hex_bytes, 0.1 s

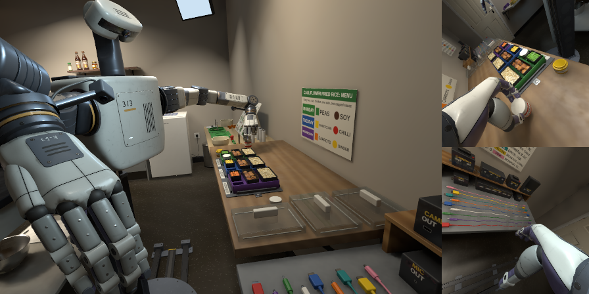R -142 170 214, 0 100 0, 83 0 -55, 96, tips 15 -12 123, 21 106 124, 4 106 125, -13 107 122, -28 104 102. L 134 320 1284, -3 100 -1, 15 1 99, 32, tips 14 -23 124, 25 -70 125, 5 -69 124, -10 -43 56, -22 -42 51. Base. Camera 400, -2 27 96, 100 7 0

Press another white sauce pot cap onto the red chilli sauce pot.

80080080080080080000080080080080080080080080080080080080080080080080C7C079A7FE80181DD288018418268007E680D8017DA80D800800800800800800800800800
